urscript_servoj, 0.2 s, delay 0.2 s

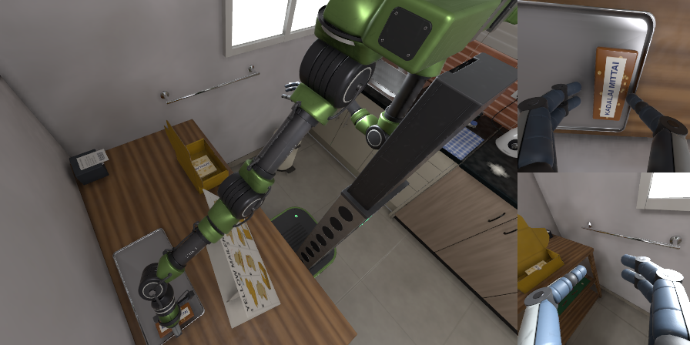R joints 11 -15 112 76 -91 20, 492 -93 1126, 77 56 -31, 59 -81 0, 50, tips 0 -34 145, 12 33 147, -12 33 146. L joints 94 34 32 -45 -64 -73, -25 782 869, 0 10 -99, -100 3 0, 64, tips 0 41 146, 12 -40 147, -12 -41 147. Torso joints 816. Base. Camera -188 662 1834, 42 -41 -81, -58 -81 11
servoj([0.1972, -0.2549, 1.9617, 1.3331, -1.5812, 0.3407]) # right
rq_move(155) # right
set_thumb([0.000, -0.034, 0.145]) # right
set_index([0.012, 0.033, 0.147]) # right
set_middle([-0.012, 0.033, 0.146]) # right
servoj([1.6376, 0.5910, 0.5542, -0.7824, -1.1146, -1.2768]) # left
rq_move(125) # left
set_thumb([0.000, 0.041, 0.146]) # left
set_index([0.012, -0.040, 0.147]) # left
set_middle([-0.012, -0.041, 0.147]) # left
set_torso([0.816])
set_base([0.000, 0.000, 0.0000])

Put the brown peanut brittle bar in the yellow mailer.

servoj([1.6154, 0.5927, 0.5476, -0.7800, -1.1253, -1.2583]) # left
set_index([0.012, -0.040, 0.146]) # left
set_middle([-0.012, -0.040, 0.147]) # left
set_base([0.000, 0.000, 0.0002])
